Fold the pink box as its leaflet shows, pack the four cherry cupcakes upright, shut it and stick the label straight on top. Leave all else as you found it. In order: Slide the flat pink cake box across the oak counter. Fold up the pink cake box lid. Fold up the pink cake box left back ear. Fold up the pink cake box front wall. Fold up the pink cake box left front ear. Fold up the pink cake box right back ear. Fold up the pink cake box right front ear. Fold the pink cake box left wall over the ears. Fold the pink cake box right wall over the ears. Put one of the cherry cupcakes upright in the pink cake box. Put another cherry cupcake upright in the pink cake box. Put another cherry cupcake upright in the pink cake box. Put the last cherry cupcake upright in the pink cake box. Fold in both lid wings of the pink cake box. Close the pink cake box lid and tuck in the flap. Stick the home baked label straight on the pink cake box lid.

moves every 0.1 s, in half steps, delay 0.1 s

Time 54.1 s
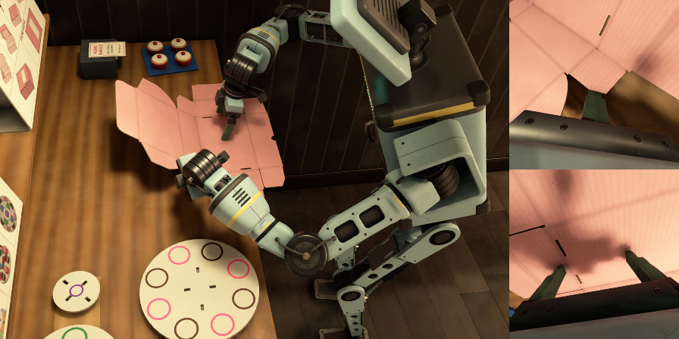C548 R497799561478597496516499401110e546750632 L478791498475584548539554426000e550769427

L550494533496500496500
L538498540492500499500
L529496551492498499500
L520496558492498499500
L509498567492500499500
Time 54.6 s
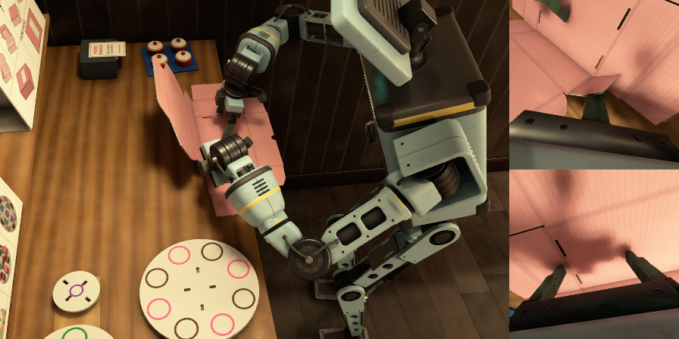C548 R497799561477597496516499401110e546750632 L490788508476587544541550424000e548770431

L497498567490500499500
L480504562490498501500
L468510558492498501500
L460522544492498501500
L459530530492498501500
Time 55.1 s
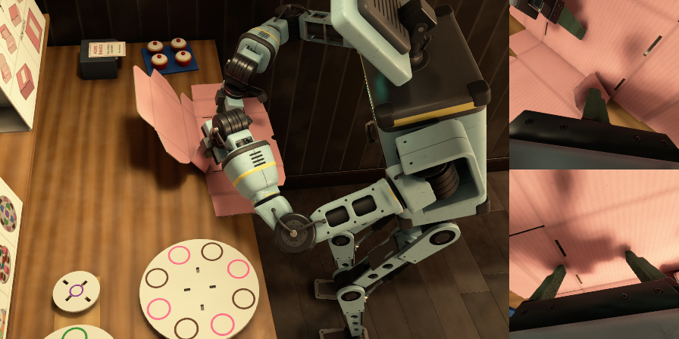C548 R497799561477597496516499401110e546750632 L487789524475590536542543420000e542766447

L463532516492498501500
L478524504492500501500
L517490484
L555460468498500500500e507500451
L580466472494502505500e511506449
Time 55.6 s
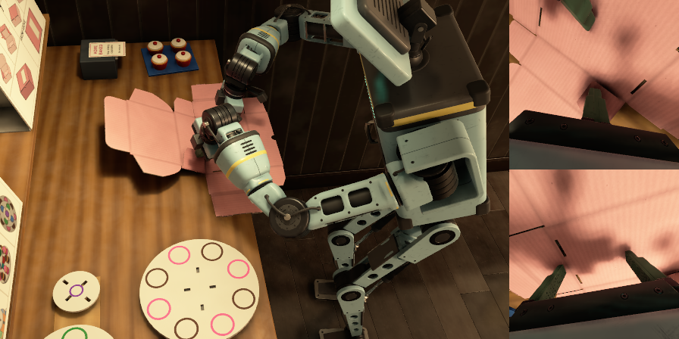C548 R497799561478597496516499401110e546750632 L485791525474592530542539418000e541765447

L587490487489506509500e514514464
L589506503487508509500e512516481
L590506513487508509500
L589508521487508511500
L585506530487508511500e498506524
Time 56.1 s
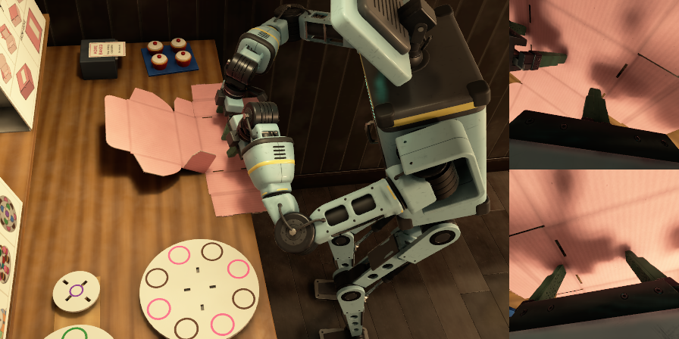C548 R497799561477597496516499401110e546750632 L509789524467592523534534412000e544769443

L582506534487508511500e483480528
L582504536487508511500e471452531
L584506534487508509500e466438542
L582506534487508509500e467432554
L580522534e474440559
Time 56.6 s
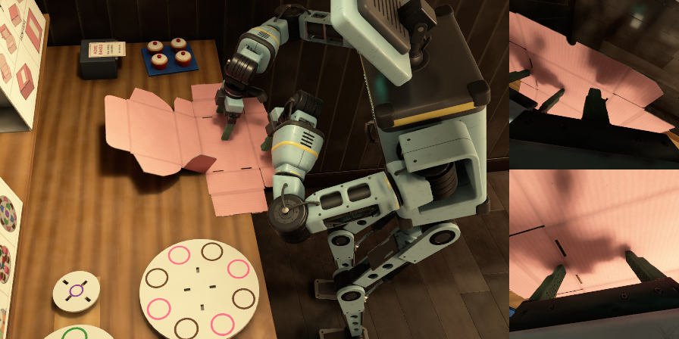C548 R497799561477597496516499401110e546750632 L533790533458590515524526407000e537757453

L573538531e484456556
L546564519e497494534
L513580511500500498500e509526509
L478576500e511530485
L455554492e505516471
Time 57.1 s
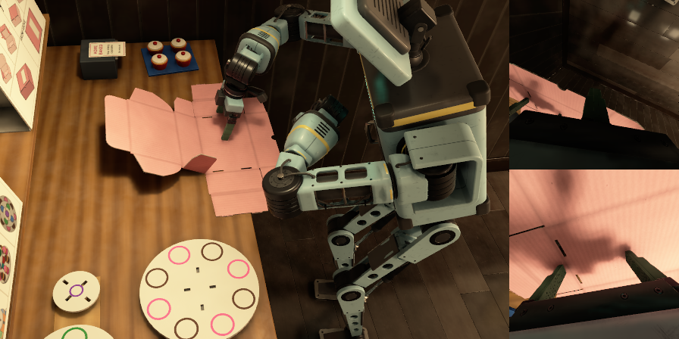C548 R497799561477597496516499401110e546750632 L545804538457589513522524406000e536756460

L457510492e498494476
L469468495
L474442499
L470438497
L464440498
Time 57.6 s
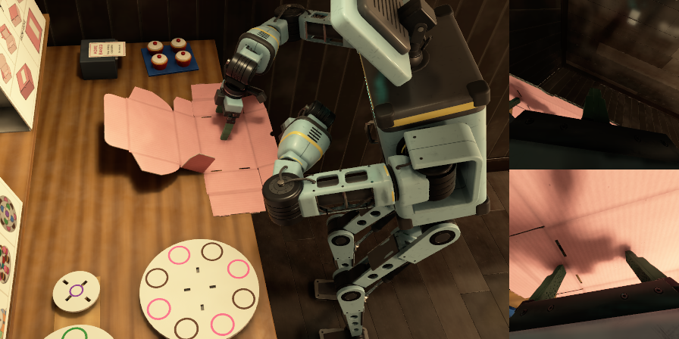C548 R496799561477597496515499401110e546750632 L537801536457589513522524406000e535751456

L457446496e491462487
L451450493e492462483
L445454491e496466480
L445470491e498478480
L447482491e500486482
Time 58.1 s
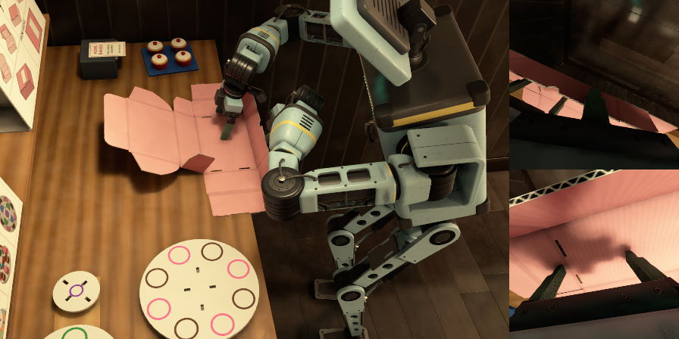C548 R496799561477597496515499401110e546750632 L526788534457590513522524406000e533742451

L455498492e500494484
L459502492
L471506495
L487504495502498500500
L524504479509494493500
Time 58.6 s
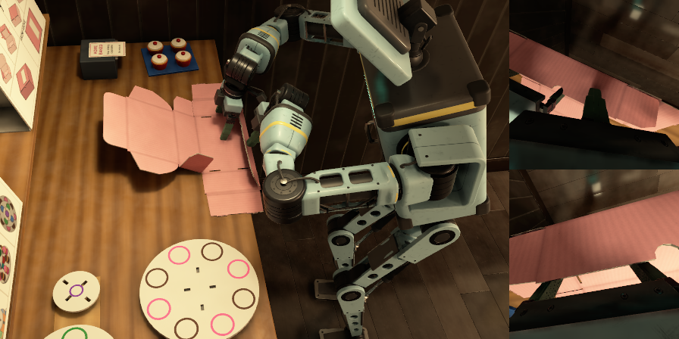C548 R496799561477597496515499401110e546750632 L517788533457590513522525406000e534742448

L558506458517490484500
L572512440520488480500
L571518430520486480500
L561522426520486480500
L545520429520488480500
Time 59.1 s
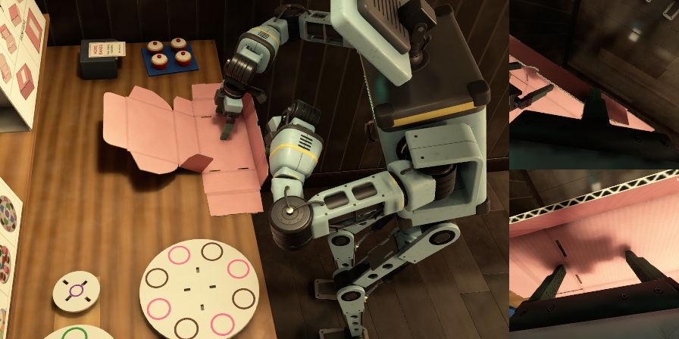C548 R496799561477597496515499401110e546750632 L533791519469592524536535413000e542751427

L524512455513492487500
L509506485
hold
hold
L473492491
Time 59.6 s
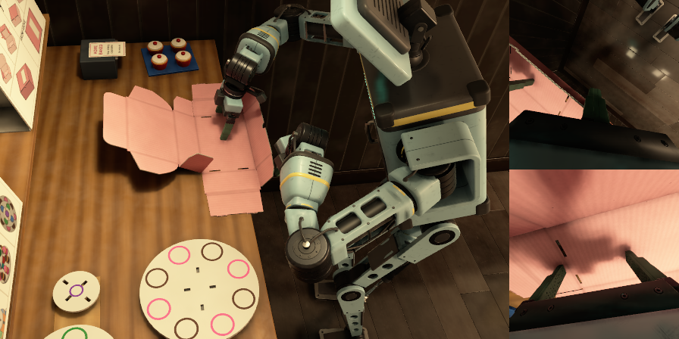C548 R496799561477597496515499401110e546750632 L538793511474592530543539418000e547754419

L448484481500502500500
L438484484
L439488494500504500500
L443496510
L446502522
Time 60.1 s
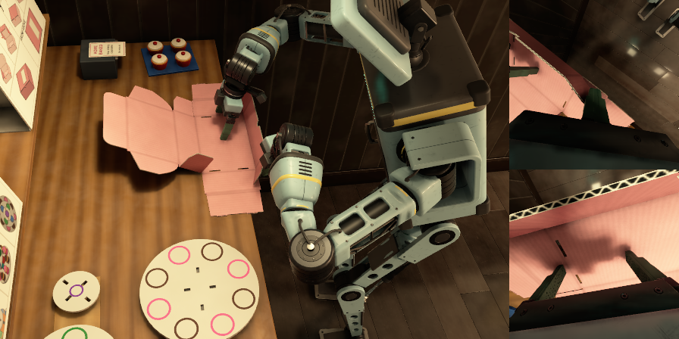C548 R496799561477597496515499401110e546750632 L525789509475592531541538417000e547750417

L451504535
L456502545
L465500556
L476500561e472496557
L494502563e476496557
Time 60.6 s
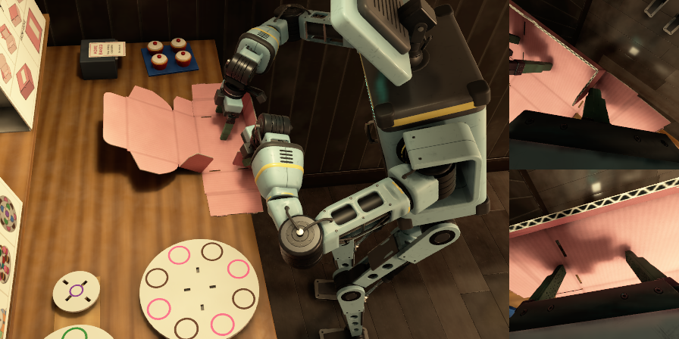C548 R496799561477597496515500401110e546750632 L514790520476592530541538417000e540750430

L510504563
L522510554
L530522541
L533522527
L525514514
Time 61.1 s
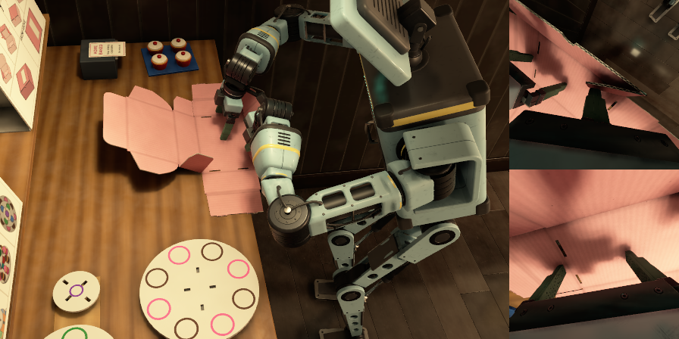C548 R496799561477597496515499401110e546750632 L519793534475592530541538417000e538753441

L485490491492506499500
R501518506502498498460 L443470472483512496540
R497496510502498498460 L414468462479514496540
R492474519500498498460 L409482459479514496540e488454505
R477460534487502495460 L434492448479516496540
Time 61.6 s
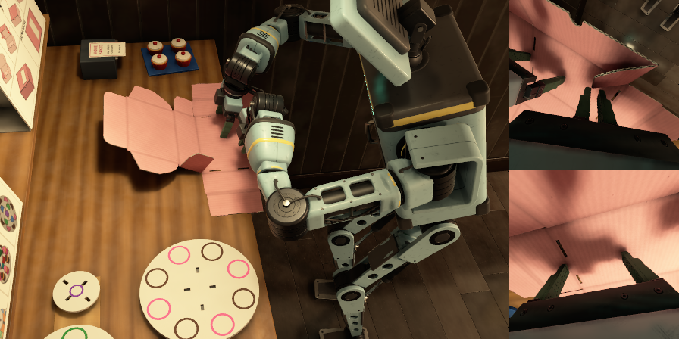C548 R496798562478597497515500401083e546749633 L508789528479596521534527410028e535745442

R469464547473504491460 L466500439479516496540
R465474552467506489460 L489512451478514496540
R461476552465506489460 L497522470478514496500
R459480552467506487468 L499532486479514496500
R457484551467506487500 L497538494481512496500
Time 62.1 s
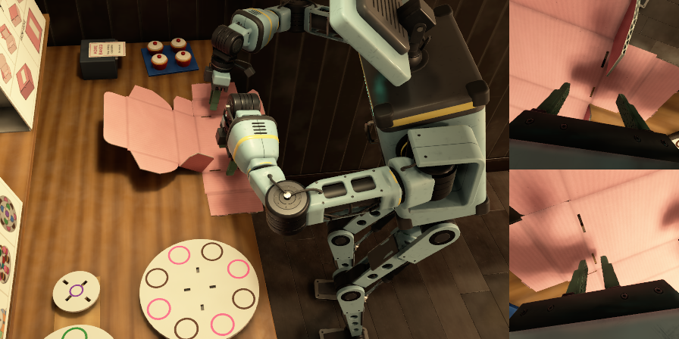C548 R487789575486595472509473404011e553747641 L501791517485599504521508403089e535741442

R455490549467508489500 L498538498488508497500
R452498547467508489500 L496534500
R450504545467508489500 L498534500
R448508543467506489500 L500534500
R450510539471506489500 L500522500
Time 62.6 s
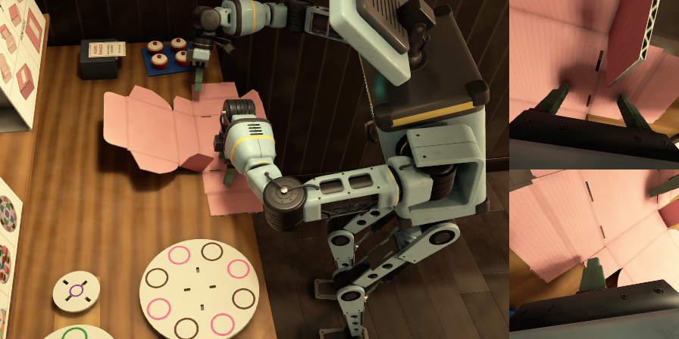C548 R474788588493583444498444417000e551750638 L500799516486599498517500401089e535744445

R453512535473506491500 L500522500500500500500
R456518525479506492500
R460530504
R462540486
R466540483
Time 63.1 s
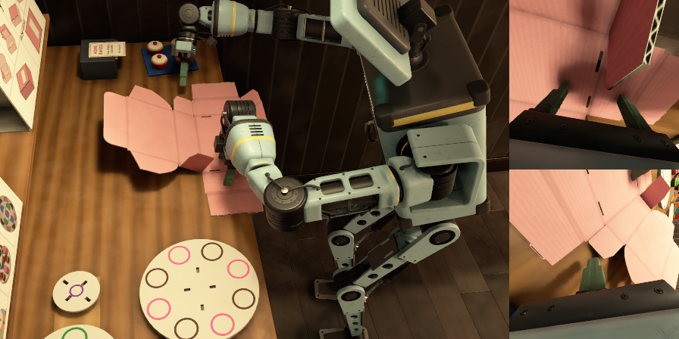C548 R463793593496571430491430429000e541749623 L500799516486599497517500401089e535744445

R479524492
hold
R496502502
hold
R498502496
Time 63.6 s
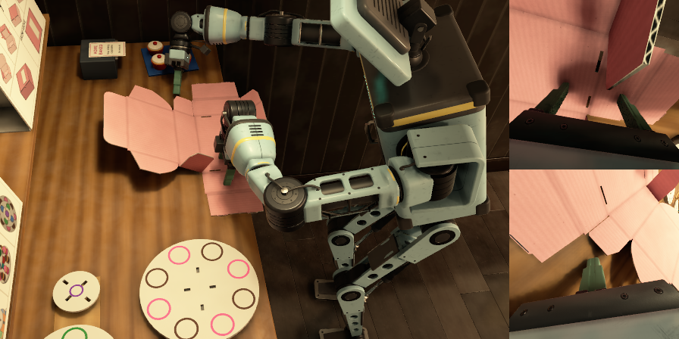C548 R460797591496572431491431429000e538748617 L500799516486599497517500401089e535744445

R504498479
R511492465
R520482464506502501500e534514555
R531474467512502503500
R542474458512500501500
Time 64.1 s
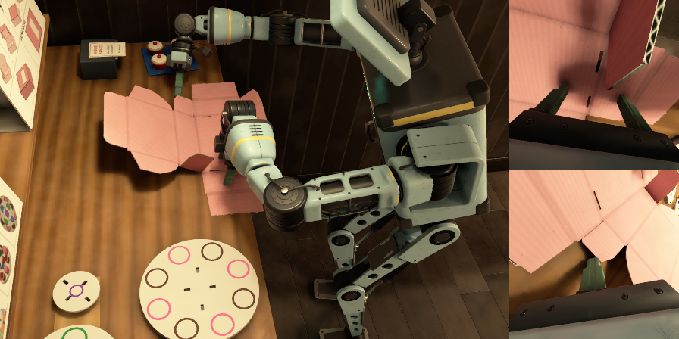C548 R463793586493575434490434426000e545750629 L500799516486599497517500401089e535744445

R551484453512498499500
R552486459514500501500
R545480463512502503500
R538486454512502501500
R527492445512502501500
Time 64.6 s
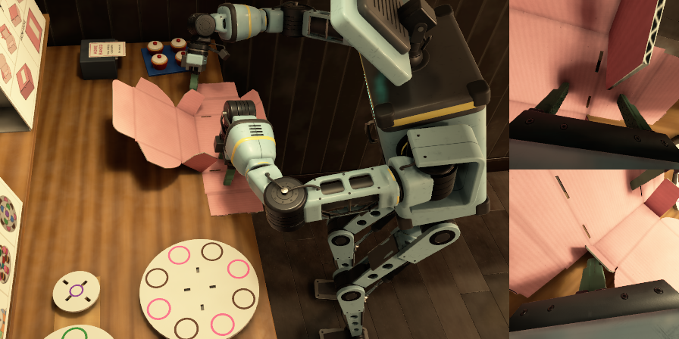C548 R476787575491582444491443418000e551750638 L500799516486599497517500401089e535744445

R514496438512502501500
R500506436512502501500e473490471
R488516439512502501500
R479526452512504503500
R476534466512504503500
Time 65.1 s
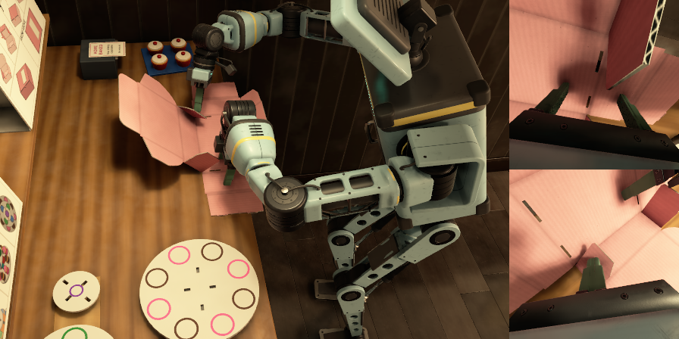C548 R477788560489588455489454412000e545749630 L500799516486599497517500401089e535744445

R480538480514502501500
R490522497512502501500
R513478527506502501500
R539450550
R566460552
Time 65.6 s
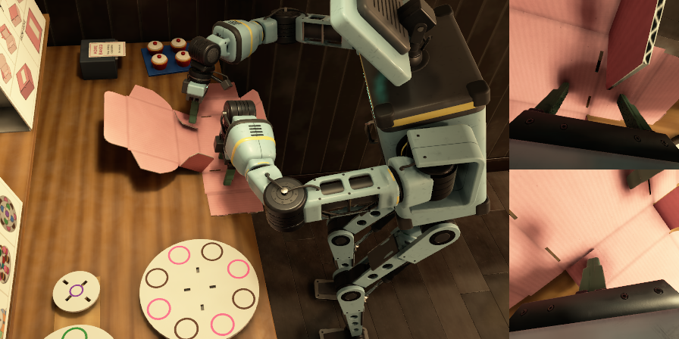C548 R477790560486592463488462408000e545747631 L500799516486599498517500401089e535744445

R581488542
R584498540e559492568
R581494544
R578488552
R574486559
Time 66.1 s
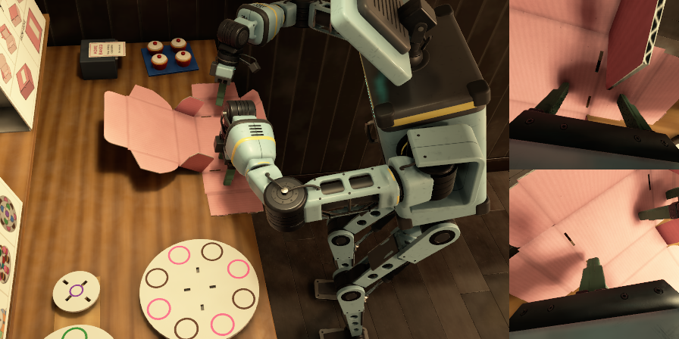C548 R498785572486592463488462408000e562745650 L500799516486599498517500401089e535744445

R571484561
R569484561
R569484561
R568488557
R571504547
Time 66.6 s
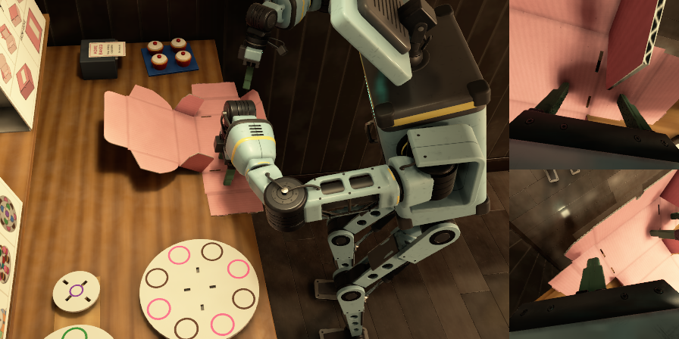C548 R518780589486592463488461409000e584737664 L500799516486599498517500401089e535744445

R566528532
R542560514
R516572500
R504548498
hold
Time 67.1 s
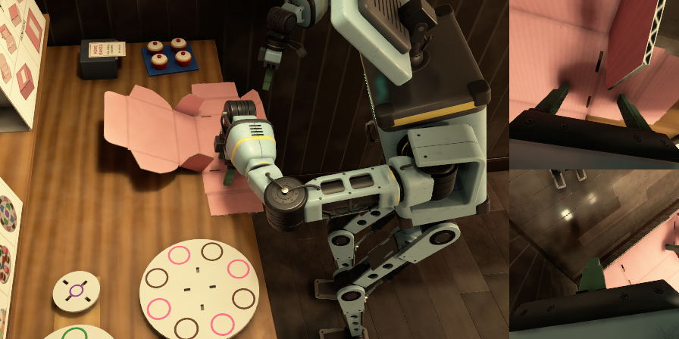C548 R530792594486592463488461409000e595735667 L500799516486599497517500401089e535744445

hold
hold
hold
hold
R494502501
R492502501
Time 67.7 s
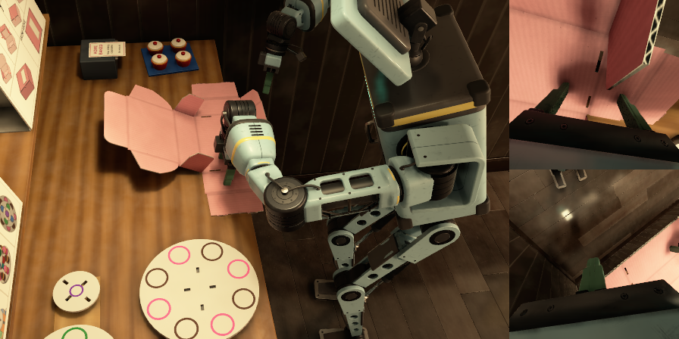C548 R530792594486592463488461409000e595735667 L500799516486599498517500401089e535744445

hold
hold
R461498488
R425494477e429530477
R421486478
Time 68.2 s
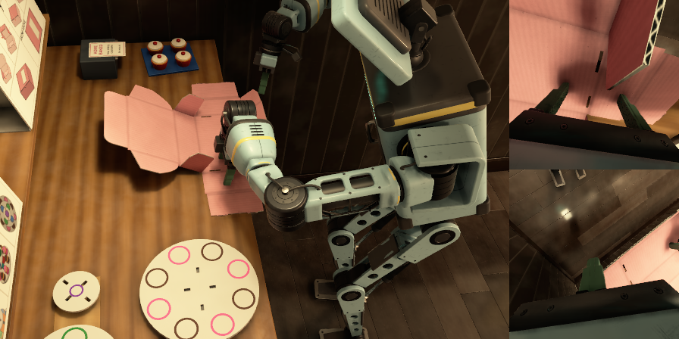C548 R522792592486592463488461409000e587739664 L500799516485599497517500401089e535744445

R438480482
R451484475
R458492464
R465496453
R472496445
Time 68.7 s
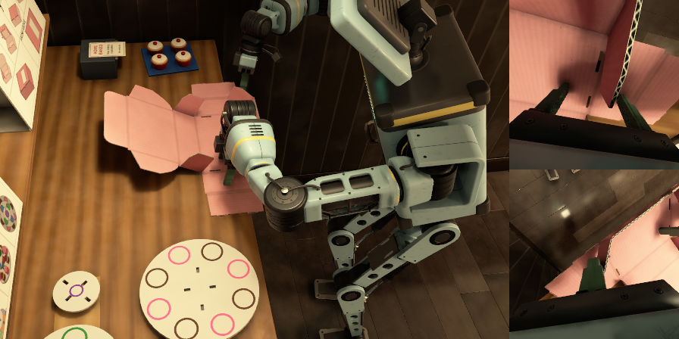C548 R510788583486592463488461409000e573743657 L500799516486599497517500401089e535744445

R484496439
R496498436
R512504438
R527512445e480506484
R534522458
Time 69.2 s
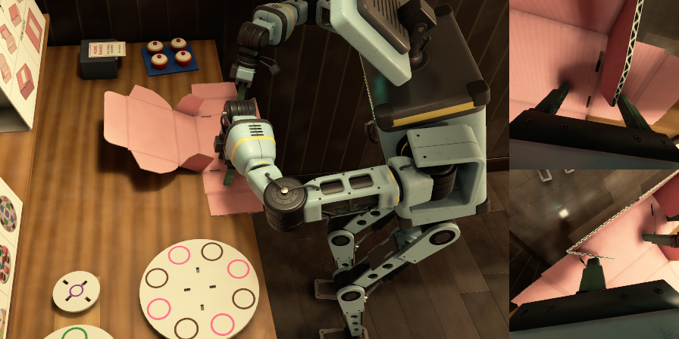C548 R511788567486592463488462408000e563747650 L500799516486599497517500401089e534744445

R535528472
R533528487
R524522496500500500500
R496504500505498506500
R468486503507496511500
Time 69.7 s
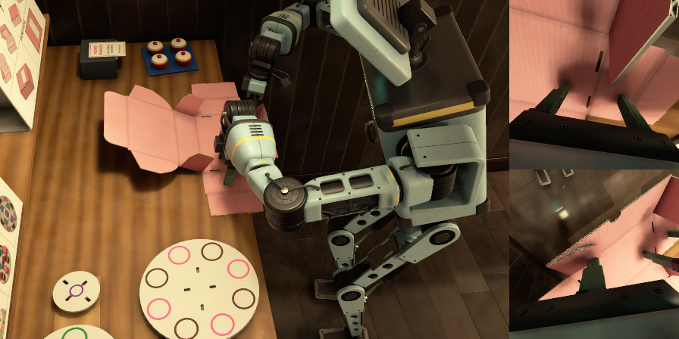C548 R517793563484592464489463408000e564749651 L500799516485599497517500401089e535744445

R450476505510496515500
R446476507510496517500
R446482505510496517500
R444490504510496517500
R444496504510496517500
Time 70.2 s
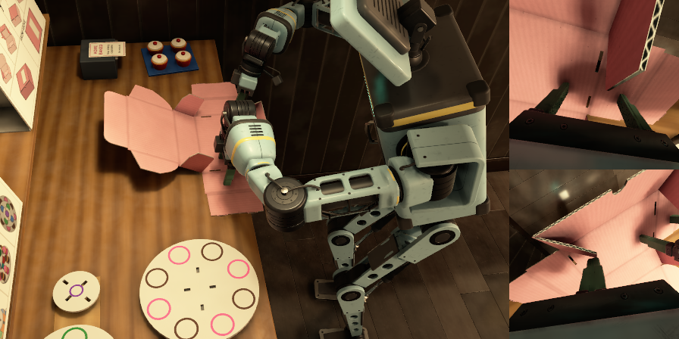C548 R504787565471592472498470405000e559747647 L500799516486599497517500401089e534744445

R446496505510496517500
R459498516510496517500
R472502525512496515500e505490508
R479502530512496515500
R481502528510496517540
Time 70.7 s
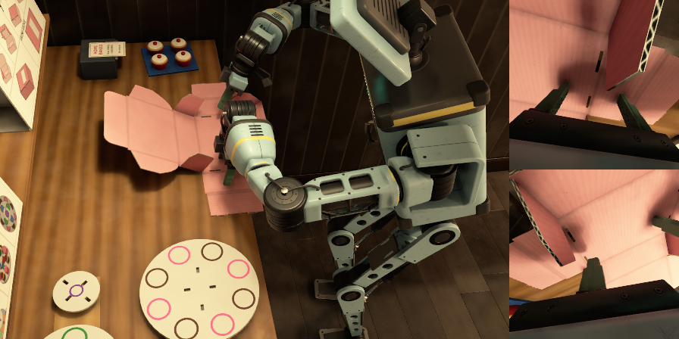C548 R494787569459589479506480402000e558746646 L500799516486599498517500401089e535744445

R496508524510496517540
R514512519510496517540
R524514516510496517540
R526514515510496515540
R528516517510496515533
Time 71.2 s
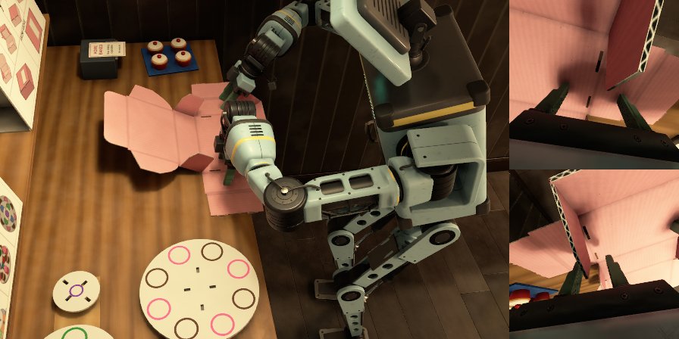C548 R498789574445582485512490401057e564747651 L500799516486599498517500401089e535744445

R532520517510496517500
R534520515510496517500
R529518513510496515500
R513520509
R490520501
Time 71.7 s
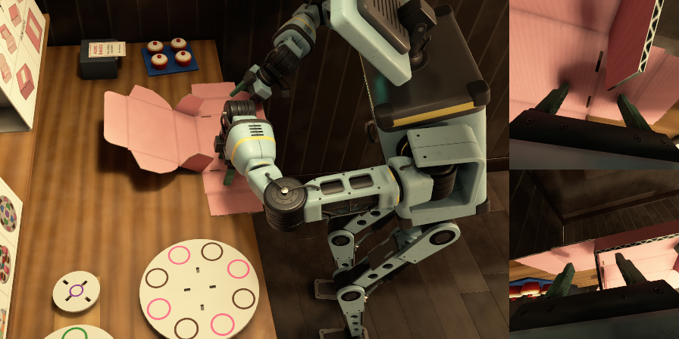C548 R506794578435575489516500401075e572749656 L500799516485599497517500401089e535744445

R457510492502500496500
R432502487501500492500e455498470
R430500485501500490500
R438514484503500488500
R448520483503500490500
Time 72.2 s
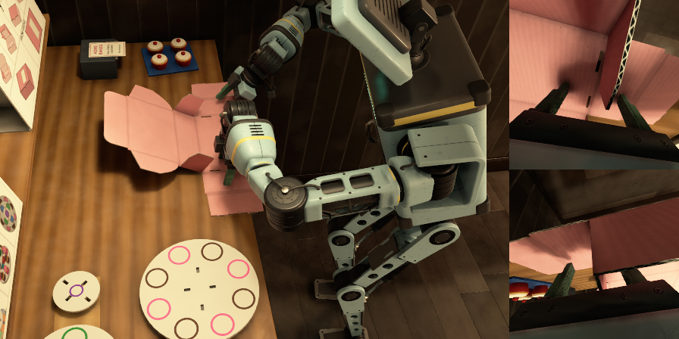C548 R492795575441580490517500401075e562749649 L500799516485599497517500401089e535744445

R454522485501502494500
R465518489
R475516494500500498500
R484520498
R486524499
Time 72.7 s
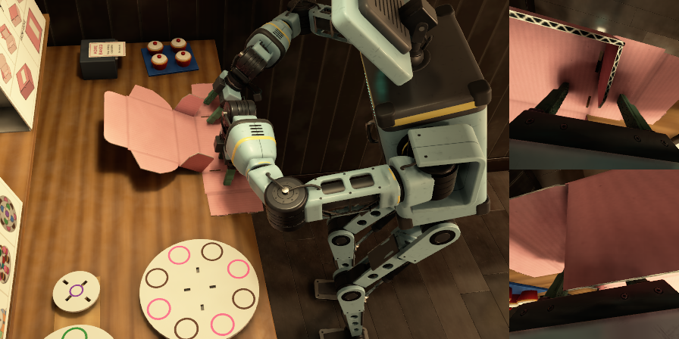C548 R485797572444582490517500401075e557751643 L500799516485599497517500401089e535744445

R490524501
hold
hold
L494496499502500484460
L482470498505500469460
